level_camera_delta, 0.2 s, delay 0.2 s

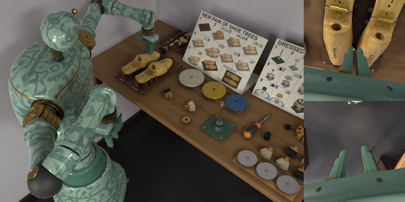R -191 864 678, 0 100 0, 34 1 94, 30. L -70 996 1378, 0 100 0, -69 0 72, 8. Base. Camera 1982, -4 71 71, 100 6 0

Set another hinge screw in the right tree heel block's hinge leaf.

R500500500 L481523417499501500492 B500500500
